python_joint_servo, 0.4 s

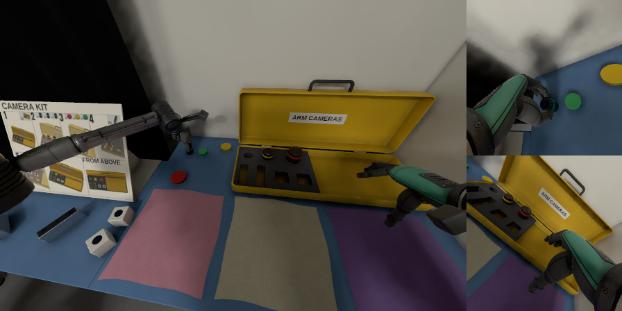R joints 2 29 24 144 42 -86 5, 438 -287 868, 21 5 -98, 96 15 21, 96, tips 15 -12 123, 21 106 124, 4 106 125, -13 107 122, -28 104 102. L joints 90 52 -83 89 48 -68 66, 656 279 803, 0 0 -100, -94 -35 0, 28, tips 15 -24 125, 24 -66 126, 7 -67 126, -10 -40 66, -22 -39 60. Torso joints 162. Base. Head 8 30. Camera 191 13 1206, 72 12 -69, 14 -99 -3
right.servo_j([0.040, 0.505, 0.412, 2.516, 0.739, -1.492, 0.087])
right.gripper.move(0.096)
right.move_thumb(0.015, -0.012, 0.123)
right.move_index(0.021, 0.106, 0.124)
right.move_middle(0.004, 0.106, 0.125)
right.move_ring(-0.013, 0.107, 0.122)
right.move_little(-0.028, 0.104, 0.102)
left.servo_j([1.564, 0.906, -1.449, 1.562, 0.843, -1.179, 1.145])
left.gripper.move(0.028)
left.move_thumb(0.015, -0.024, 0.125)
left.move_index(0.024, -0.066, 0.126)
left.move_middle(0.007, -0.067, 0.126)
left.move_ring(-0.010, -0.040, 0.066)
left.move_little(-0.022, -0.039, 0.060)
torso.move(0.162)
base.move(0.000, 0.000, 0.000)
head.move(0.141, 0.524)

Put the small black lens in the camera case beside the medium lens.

left.gripper.move(0.010)
left.move_thumb(0.016, -0.042, 0.120)
left.move_index(0.023, -0.059, 0.123)
left.move_middle(0.006, -0.057, 0.123)
left.move_ring(-0.010, -0.040, 0.061)
left.move_little(-0.020, -0.039, 0.055)
head.move(0.140, 0.525)
